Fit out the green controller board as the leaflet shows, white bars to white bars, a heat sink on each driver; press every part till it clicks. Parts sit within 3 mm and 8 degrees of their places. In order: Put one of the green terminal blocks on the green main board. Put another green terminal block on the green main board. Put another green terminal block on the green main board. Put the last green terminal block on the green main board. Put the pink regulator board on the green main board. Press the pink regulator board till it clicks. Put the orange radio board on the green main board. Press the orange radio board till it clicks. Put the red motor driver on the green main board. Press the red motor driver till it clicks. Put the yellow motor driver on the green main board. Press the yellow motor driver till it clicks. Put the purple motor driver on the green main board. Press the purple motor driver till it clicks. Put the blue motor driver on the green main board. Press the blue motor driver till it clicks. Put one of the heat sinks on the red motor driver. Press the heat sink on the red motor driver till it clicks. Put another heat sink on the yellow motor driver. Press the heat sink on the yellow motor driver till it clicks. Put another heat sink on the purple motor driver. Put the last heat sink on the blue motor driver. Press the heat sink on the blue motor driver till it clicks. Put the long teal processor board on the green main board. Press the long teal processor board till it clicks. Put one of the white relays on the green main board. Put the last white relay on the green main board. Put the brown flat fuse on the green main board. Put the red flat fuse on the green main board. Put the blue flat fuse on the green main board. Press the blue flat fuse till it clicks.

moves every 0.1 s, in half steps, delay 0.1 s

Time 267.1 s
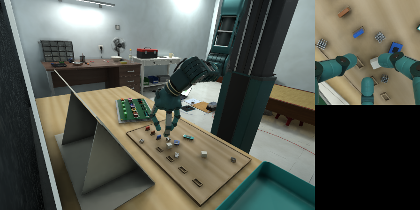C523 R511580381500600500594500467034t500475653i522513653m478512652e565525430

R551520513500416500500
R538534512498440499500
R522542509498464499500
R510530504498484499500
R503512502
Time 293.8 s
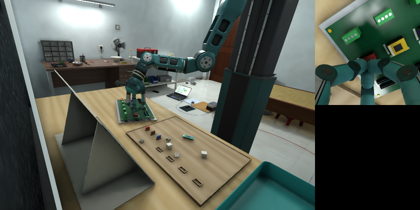C523 R475585434499600500569500572001t500490653i507504651m492504651e552524445

R500510500
R500500500m498501502
R502490501i503502502m498501502
R502478501
R502470501i501500500
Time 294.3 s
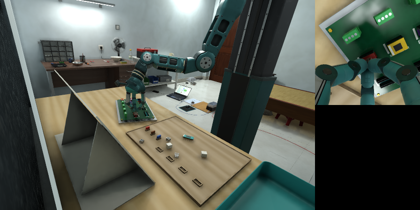C523 R475585433500600500569500573003t500490653i509505653m491505653e553524445

R502468501i499499499m501500499
R500480500
hold
hold
hold
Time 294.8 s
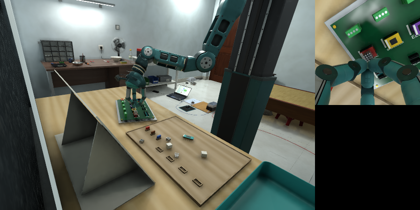C523 R475579434500600500569500572003t500490653i509505653m492505653e553524445

R514500481500490500500t500497500i502501500m498501500
R528500459500480500500t500492500i507504500m493504500
R545500436500472500500t500490500i509505500m491505500
R554498418500464500500
R564500405500458500500
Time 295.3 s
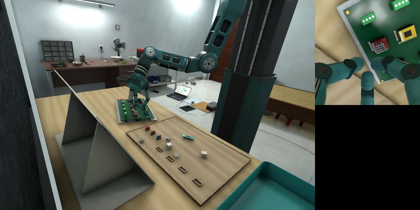C523 R480579426500600500559500580015t500483653i514508652m486508652e556525444

R565500399500454500500
R569502397498454499500
R567500396498454499500
R569500397498454499500
R567500396498454499500
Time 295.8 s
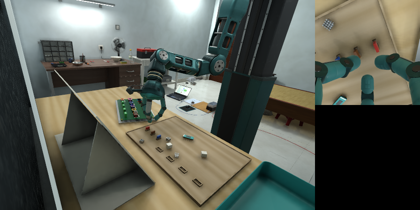C523 R498579399500600501522499597024t500480653i518510652m483510652e563526440

R567500396498454499500
R566504398498454499500
R562516404498458499500
R551528419497464498500
R534536446497476498500
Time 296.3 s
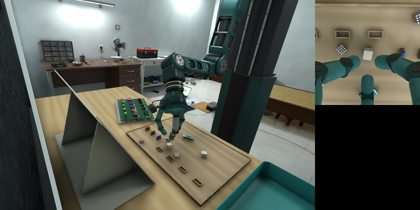C523 R516580373499600501481499598024t500480653i518510652m483510652e562525433

R518538471498488499500
R506526490
R499510497498498499500
hold
R500500500
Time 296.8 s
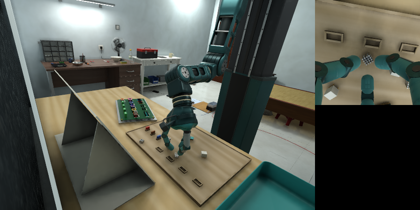C523 R521588365500600500469500595024t500480653i518510652m482510652e560524429

hold
R500510500
R500520500
R500522500
R500520500
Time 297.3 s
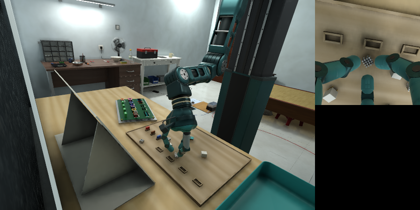C523 R521590365500600500469500595024t500480653i518510652m482510652e560524429

R500516500
R500512500
hold
hold
hold
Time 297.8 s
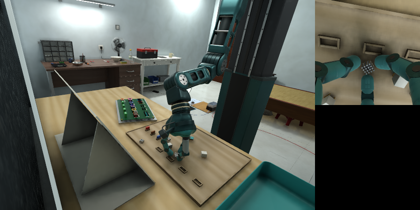C523 R521594365500600500469500595024t500480653i518510652m482510652e560524429

Rt500506500i496498500m504498500
hold
Rt500506500i496497500m504497500
Ri495497500m505497500
Rt500500499m500500499
Rt500505498i496498498m505497497
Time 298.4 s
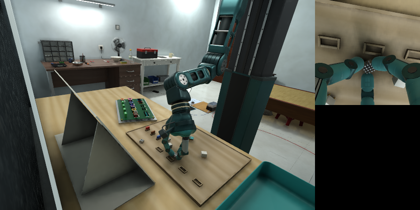C523 R521593365500600500469500595015t500485653i513508653m486508653e560524429

Rt500510496i491495495m511494494
Rt500510496i491495494m512493494
hold
hold
R499494502
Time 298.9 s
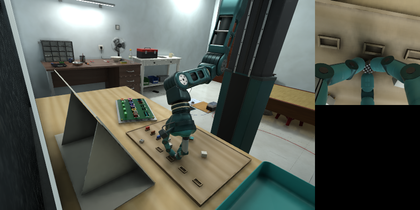C523 R521593365500600500469500595012t500487653i512507652m486508652e560524429

R499484502
R499466502
R495450508500504500500
R478446538500516500500
R459452569500526500500t500509495i491495495m512492493
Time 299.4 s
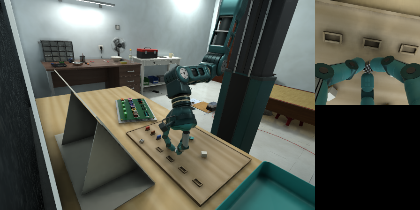C523 R520587366500600500470500595012t500487653i512507652m486508652e561524430

R444470594500536500500t500510494i489494494m514491492
R436488606502542501500t500511494i488493493m515490491
R433498611503544499500t500512494i487493493m516490491
R433500611503544499500m516490491
R431502610502542501500i488493493m516490491
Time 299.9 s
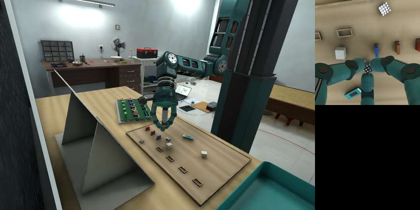C523 R506580390500600499502501600011t500487652i511507652m486508652e564526439

R433502611502542501500
R433502611502544501500m515490491
R431500610502544501500
R430500612502544501500
R431502610502544501500
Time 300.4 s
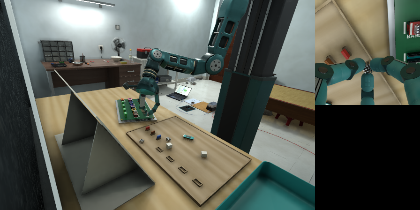C523 R488580419500600499541501591011t500487652i511507652m486508652e561526443

R435504604502540501500i488494493m515490491
R442508593502536501500i488494493m515490491
R460522564502526501500i488494493m515490491
R478532536502514501500i488494493m515489491
R492526514i488494493m515489491
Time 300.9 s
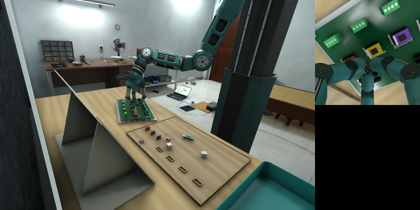C523 R473582444500600499569501572011t500487652i511507652m486508652e551523448

R496508502502502501500t499510496i490495495m513491493
R500500500t499509496i491496495m511491493
Rt499508496i492497496m511492494
R500502500t499508496i492497496m511491494
R498504499498500499500i492496496m511491494
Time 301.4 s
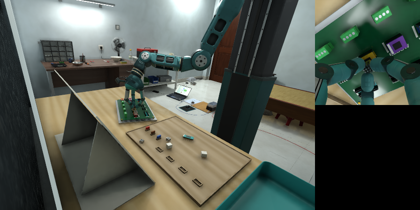C523 R472585446500600500571501571012t500487652i512507652m486508652e550523449

R497508501495500497500i492497496m511491494
R499510502i492497496m511491494
R500510500i492497496m511491493
Ri492497496m511491493
Ri492497496m511491493
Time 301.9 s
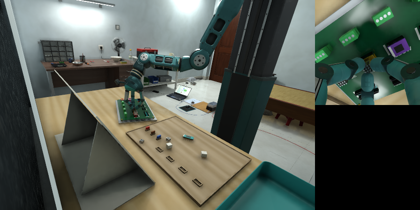C523 R471587446501600497571501571012t500487652i512507652m486508652e548523449

Ri492497496m511491493
Rt499509496i492497496m511491493
Rt499510495i489495494m513490492
R502502501t499515492i483492490m519486488
Rt499516491i482491489m520486486
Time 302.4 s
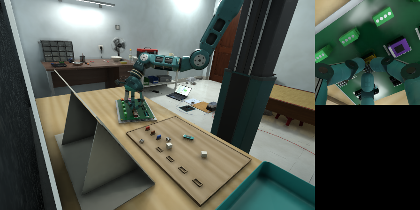C523 R471587446501600497571501571011t500487652i512507652m486508652e548523449

R502506501t499516491i482491489m520485486
R502510501t499516491i482492489m520485486
R502514501t499517491i481491488m522485485
R500518500t499519489i479490486m524483482
R500518500t499521488i477488485m527482480
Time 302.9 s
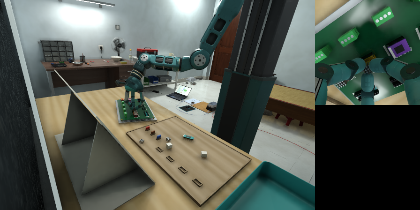C523 R471588446501600497571502571010t500487652i510506650m487508652e548522449

Rt499522487i477488484m528481479
R503508499t499522487i477489485m527481480
R503502499t499522486i478489485m527481479
Rt499522487i478489486m527481479
Rt499523487i478489486m527481479
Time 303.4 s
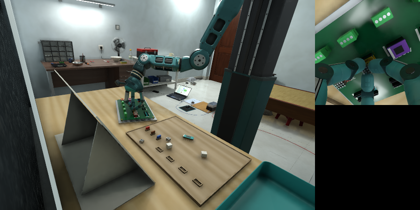C523 R471588446501600497571501571009t500488652i509505650m487508652e548523449

Rt499523486i478489485m527481479
Rt499523486i478489485m527480478
Rt499518490i483492490m521485485
Rt500506497i494497497m508494496
Rt500499500i501500500m499500500
Rt500499500
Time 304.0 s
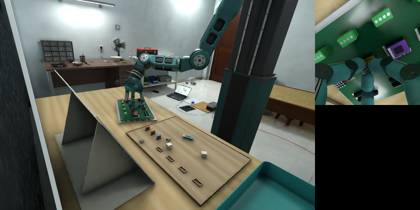C523 R471588446501600497571501571011t500486652i510506651m486508652e548523449

Rt500499500i501501500m499501500
Rt500498500i501501500m499501500
R501502498t500494500i505503500m495503500
Rt500490500i509505501m493504500
Rt500493500i511506502m495503500
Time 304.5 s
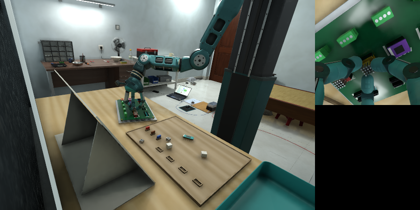C523 R472589446501600497571501571020t500481652i513508650m482510652e548523449

Rt500497500m498501500
Ri502501501
hold
hold
hold
R500482500t500503500i498499500m502499500
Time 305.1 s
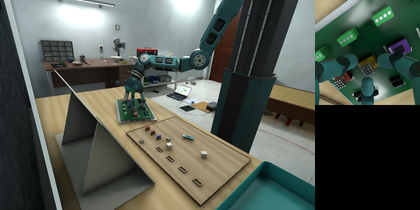C523 R472589446501600497571501571032t500476653i521512652m479512652e548523449

R500464500t500505500i496498500m504498500
R498468499503498502500t500505500i496497500
R497484498506496501500t500505500i496497500m504498500
R498492496504496500500t500505500i496497500m504498500
Rt500505500i495497500m504498500
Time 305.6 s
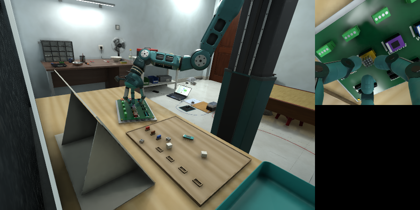C523 R471583446500600500570500572021t500482653i516510653m483510652e549523449

R500498500t500505500i495497500m504498500
Rt500505500i495497500m504498500
R500502500i496497500m504498500
R500506500m504498500
R500510500t500502499i497498498m502499499
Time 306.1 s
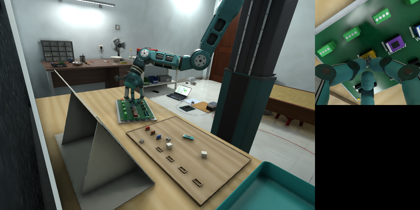C523 R471583446500600500569500572006t500489653i510506653m489507652e549523449

R500510500t500506498i493496496m506496497
R500510500t500501500i500500501m501499500
R500508500t500499500i501501501
R502506501t500498500
R503504499500498500500t500499500
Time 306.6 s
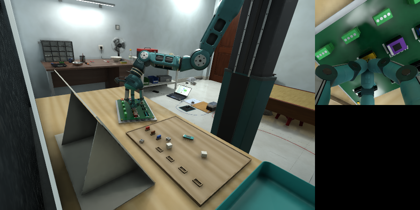C523 R471585446500600500569500572002t500491652i508505652m491505652e549523449

R501506498
R501508498
R498512499
R498518499m499500501
R498518499m499501502
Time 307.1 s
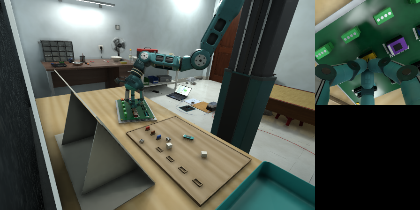C523 R471586446500600500569500573003t500490652i508505652m492505651e548523449

R498516499
R498508499t500502499i497498499m500500501
R498500499t500506497i493496496m504498498
R500490500t500500501i500500501m499500501
R500478500t500499501i501500500m499501502
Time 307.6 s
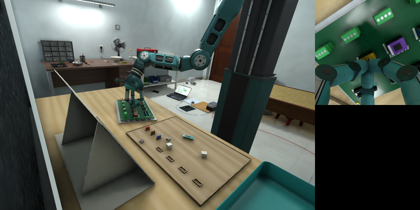C523 R471585446500600500569500573001t500492651i508505652m493504651e548523449

R502468501
R502468501
R500480500
hold
R498500499
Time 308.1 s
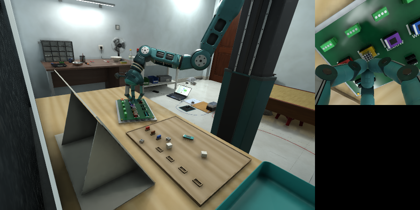C523 R472579446500600500569500573003t500491652i509505652m491505653e549523449

hold
R503500495t500497500i502501500m498501499
R514498481500494500500t500491500i507504500m493504499
R530498462500488500500t500488500i510506500m490506500
R548500438500484500500
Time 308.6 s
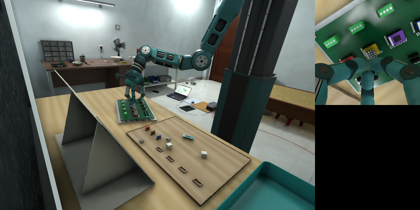C523 R473579443500600500567500575013t500485652i513507652m488507652e550523448

R562502419500478500500
R571502405500474500500
R575500398500474500500
R578500398498474499500
R577500399498472499500
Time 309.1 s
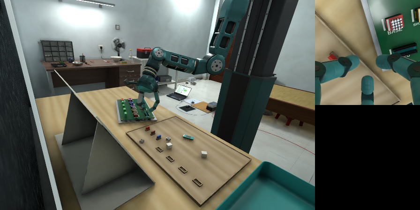C523 R491579420500600501549499587027t500478652i519511652m481511653e564526444

R576500401498472499500
R574504400498474499500
R570516407498476499500
R560528419498478499500
R541540445498486499500
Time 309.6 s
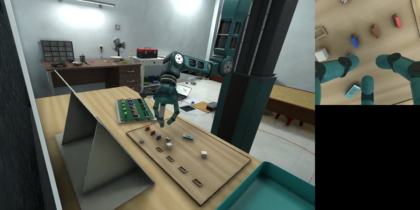C523 R510581394500600501527499596027t500478652i519511652m481511653e573527444

R521542471498492499500
R508528491
hold
R500500500
hold
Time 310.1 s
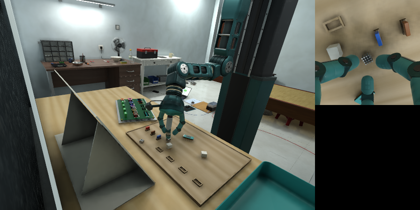C523 R515588389500600501522499598027t500478652i519511652m481511653e573527443

R498502499
R498510499
R498518499
R500522500
R500522500497500501500
R500516500
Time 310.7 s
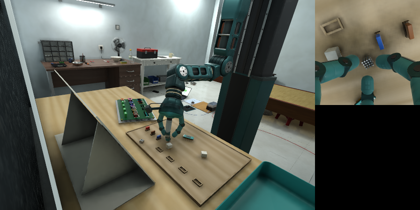C523 R515591389500600501522499598027t500478652i519511652m481511653e573527443

R500510500500500500500
R500506500
hold
hold
hold
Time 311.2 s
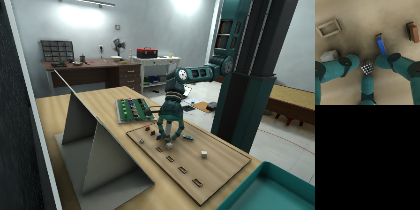C523 R515594388500600500522500598027t500478652i519511652m481511653e572527443

Rt500506500i495497500m505497500
Rt500511500i491495500m510494500
Rt500503499i496498499m505497498
Rt500501500i499499500m502499499
Rt500504498i496498498m505497497
Rt500510497i490494495m511494495
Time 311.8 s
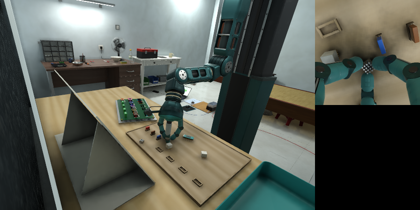C523 R515594388500600500522500598016t500484652i514508652m486508652e572527443

Rt500513494i484491491m516491491
Rm516491491
Rm516491491
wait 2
R500492500
R500482500
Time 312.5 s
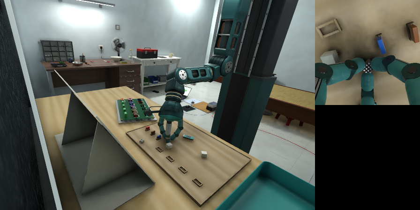C523 R515594388500600500522500598011t500487652i513507652m488507652e572527443

R498466503
R494452510500502500500
R474446538500512500500
R452452569500522500500
R436470595500528500500
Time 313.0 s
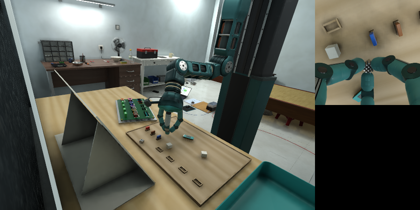C523 R512584392499600500525500597011t500487652i513507652m488507652e573527444

R429488607501532498500
R424498611501534498500
R424502611502532501500
R424502611502532501500
R426500612503534499500i485493492m517491491
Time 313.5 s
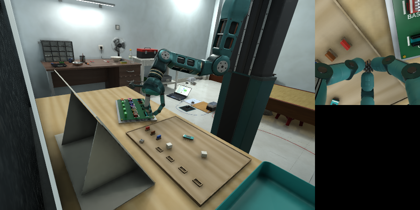C523 R494580419500600499551501586011t500487652i513507652m488507652e568527444

R426500612502534501500i485493492m517492491
R424500611502532501500i485493492m517492491
R427504605502530501500i485493492m516492491
R436510595502528501500i485493492m516492491
R457524565502520501500i485493492m517492491
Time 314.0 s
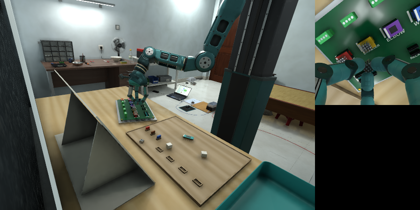C523 R474580448500600499574501567011t500487652i513507652m488507652e553524449

R476532535502512501500i485493492m517492491
R492524514i485493492m517492491
Ri485493492m517492491
Ri485493492m517492491
Ri485493492m517492490
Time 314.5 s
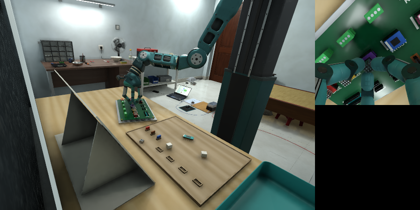C523 R468586458500600499581501559011t500487652i513507652m488507652e546522452

R500502500i485494492m517492490
R500506500i485494492m517492490
R500510500i485494492m517492491
R501510498i484494492m517492491
R500508500i484494492m517492490
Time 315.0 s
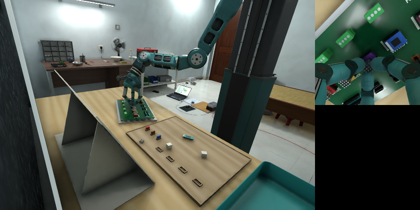C523 R468587458500600499581501559011t500487652i513507652m488507652e546522452

R500506500i484494492m517492490
Ri484494492m517492490
Ri484494492m517492490
Ri484494492m517492490
Rt500513494i481492490m521490488
Rt500520488i473487482m529486479
R502502501t500521488i472487481m530485478
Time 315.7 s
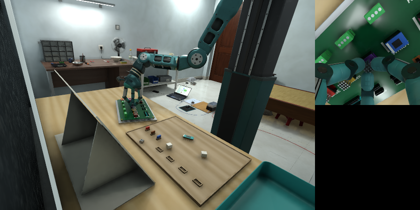C523 R468588458499600500581501559011t500487652i513507652m488507652e546522452

R502506501i472487480m530485477
R503512499i472487480m530485477
R503516499i472487480m530485478
R503520499500500500500i472487481m530485478
Ri472488481m530485478
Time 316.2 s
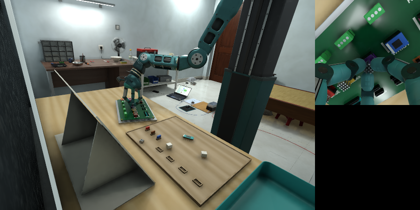C523 R468588458499600500581501559010t500488651i512507651m488507652e546522452

Rt500521487m528484479
R500512500
R502506501
hold
R503506499
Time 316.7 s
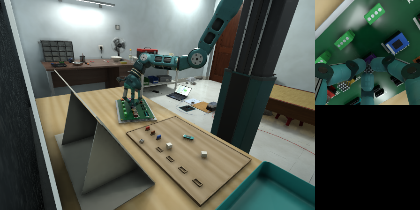C523 R468588458499600500580501559010t500488651i512507651m488507652e546522452

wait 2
Rt500511494i485492491m515491491
Rt500501500i499500500m501500500
Rt500499500i501500500m499500500
Rt500499500i501500500m499501500
Rt500498500i501501500m499501500
Rt500498500i502501500m498501500
Rt500491500i507504500m492504500
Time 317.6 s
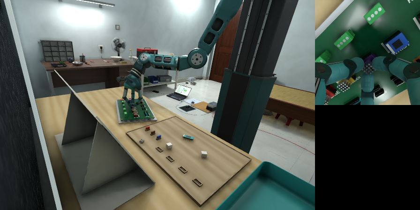C523 R468588458499600500581501559015t500485652i514508652m486508652e547522452

Ri509505501m491505501
Ri509505501m492505501
Rm498501501
Rt500499501i500500501
hold
